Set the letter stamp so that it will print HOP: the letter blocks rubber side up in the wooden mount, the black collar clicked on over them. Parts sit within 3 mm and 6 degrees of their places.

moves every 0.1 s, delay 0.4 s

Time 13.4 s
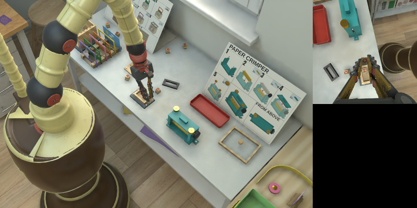C556 R485853502518595476419500442017e449688496

hold
R500499499
hold
hold
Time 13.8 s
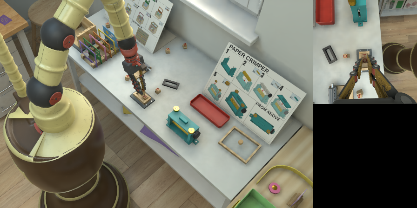C556 R477858514520595478427500431017e444691505

hold
R500498498
R500497498
hold
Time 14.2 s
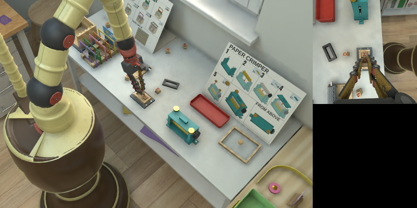C556 R477858514521596479428500431017e443692505

hold
hold
R500504499
R500509499
R499511499500501500500
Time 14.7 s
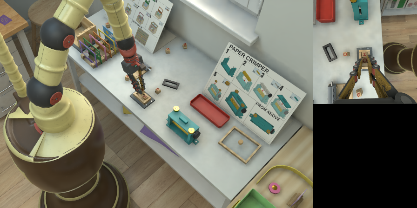C556 R477858514521596479428500431017e443691505

R499508499
R500506499
R500505498
R500505498
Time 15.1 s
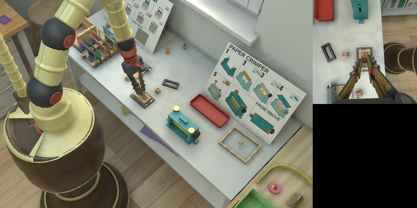C556 R477861515521596479428500431017e444693506

R500505498
R500504498
R500503498
hold
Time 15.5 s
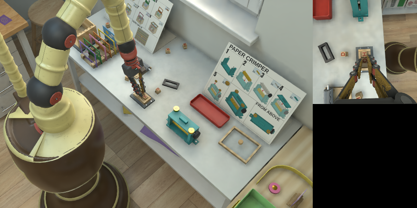C556 R477864514520596478427500432017e446696508

Re506501504
hold
hold
R500499498500500500510
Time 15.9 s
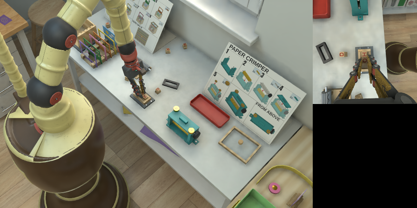C556 R477866514520596478427500432017e447698509

R500499498500500500509
hold
hold
hold
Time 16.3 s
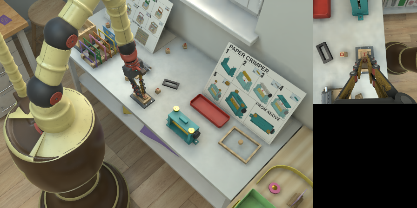C556 R477866514520596479427500431017e447698509

hold
R499496499500500500508
R499486499
R498475501500499500500
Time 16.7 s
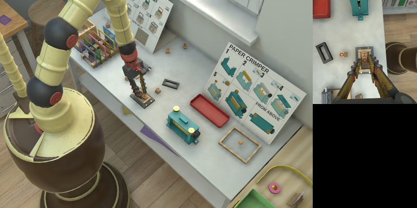C556 R477866514520596478427500432027e447698509

R490473513501495500500
R480478528500491500500
R472487540500487500500
R469495546500485500500
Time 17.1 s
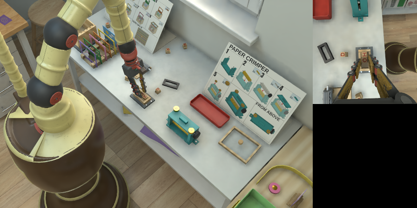C556 R477863514520595478427500431026e446696508

R469506546500484501500
R471513543500484501500
R478518531500487501500
R487517519501491500500
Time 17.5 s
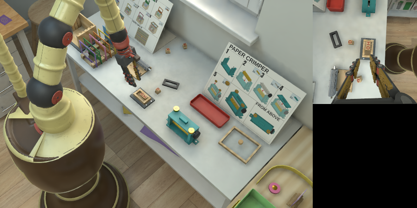C556 R470855525523595481436500423034e436690510

R494511507501495500500
hold
hold
hold
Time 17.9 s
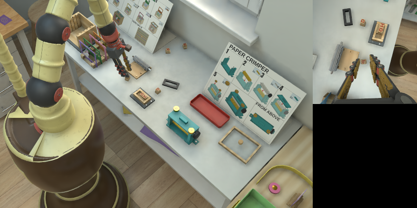C556 R458861544527595486455499411034e426695520

R500507498501500501494
R501516498
R501516498
R500510499
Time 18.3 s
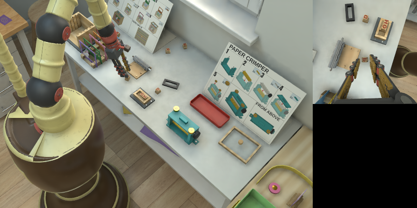C556 R457863545527595487458500409034e426697522

hold
R499500498
hold
R500499499500499500472
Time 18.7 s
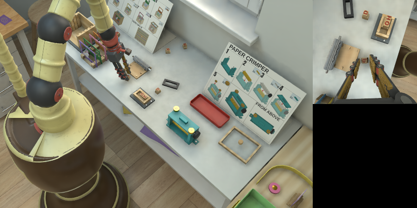C556 R457869545526596488458500409030e427701525

hold
hold
hold
hold
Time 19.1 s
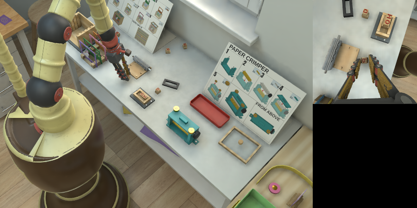C556 R457870545526596488458500409027e428702525

hold
R500496498
R500485498
R501472497500501499500
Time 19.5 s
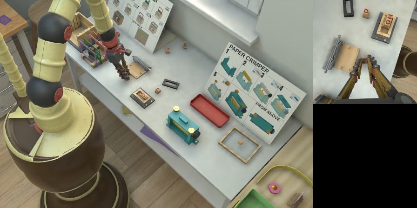C556 R457870545526596488459500409018e428702525

R506467488500505500500
R512470476500510500500
R520478466500514500500
R524486460499515500500
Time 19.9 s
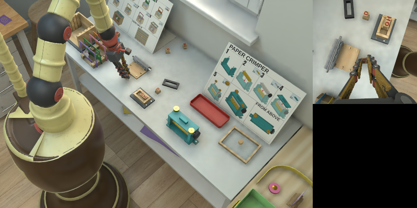C556 R458866545527596488459500409017e427701524

R526495457499516500500
R525502458500516500500
R519508467500513499500
R512510479499509499500
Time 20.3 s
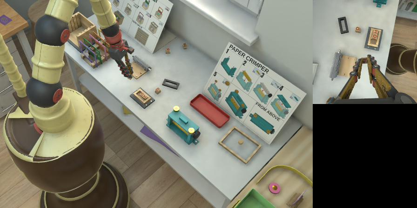C556 R464855535524596485445501416017e429690514

R505506490
hold
hold
hold
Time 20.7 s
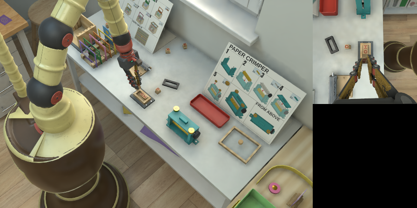C556 R473857519520596480429500429017e439690507

hold
R500499498
hold
hold
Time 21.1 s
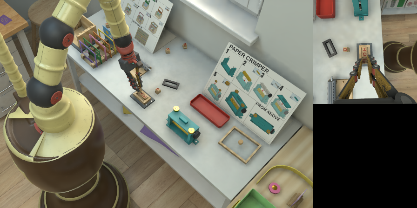C556 R473858518520596479428500431017e441692507

hold
R500504498500501500500
R500509498
R500510498
R501508499501500500500
R500506498
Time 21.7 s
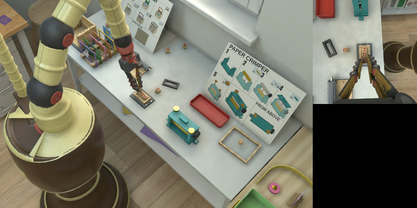C556 R473858518520596479428500431017e441692507

R500505498
R500505499
R499505499
R499504499
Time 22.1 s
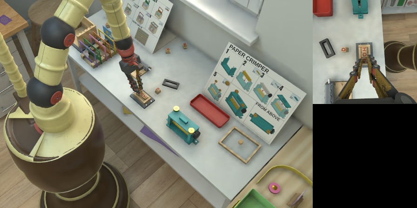C556 R474862518520596479427500431017e443695509

R500502499
hold
R500499498
hold
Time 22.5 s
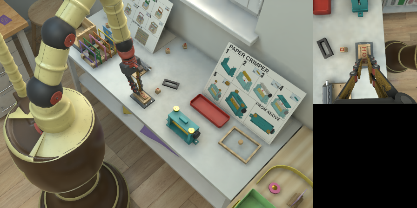C556 R474865518520596479427500431017e444697510

Re504502508
hold
hold
hold
